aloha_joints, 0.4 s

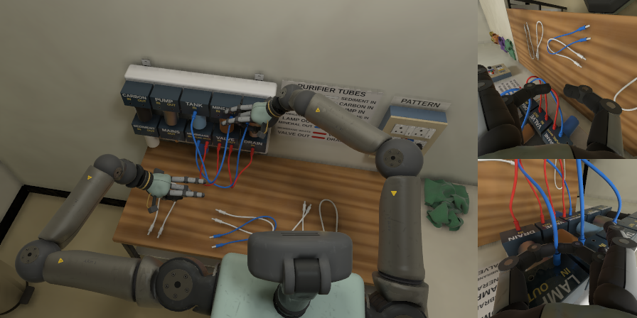R joints 122 -1 -124 69 -22 41 98, 636 181 379, 8 58 -81, -6 82 58, 0, tips 0 -11 129, 23 78 145, 0 7 130, -23 78 145. L joints 110 96 -108 116 -65 36 32, 409 344 251, 14 -69 -71, -1 71 -70, 18, tips 0 18 128, 23 -103 129, 0 -17 130, -23 -103 129. Torso joints 774. Base. Camera -132 87 1329, 56 8 -83, 17 -99 2
[1.922, 1.683, -1.894, 2.029, -1.132, 0.623, 0.567, 0.14, 0.000, 0.018, 0.128, 0.023, -0.103, 0.129, 0.000, -0.017, 0.130, -0.023, -0.103, 0.129, 2.129, -0.010, -2.159, 1.196, -0.387, 0.712, 1.707, 0.00, 0.000, -0.011, 0.129, 0.023, 0.078, 0.145, 0.000, 0.007, 0.130, -0.023, 0.078, 0.145, 0.774, 0.000, 0.000, 0.000]

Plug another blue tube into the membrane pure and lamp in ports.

[1.924, 1.692, -1.889, 2.039, -1.138, 0.622, 0.567, 0.14, 0.000, 0.019, 0.129, 0.023, -0.103, 0.129, 0.000, -0.017, 0.130, -0.023, -0.103, 0.129, 2.134, -0.004, -2.157, 1.210, -0.388, 0.709, 1.705, 0.00, 0.000, 0.008, 0.114, 0.023, 0.078, 0.145, 0.000, -0.023, 0.104, -0.023, 0.079, 0.145, 0.774, 0.000, 0.000, 0.001]
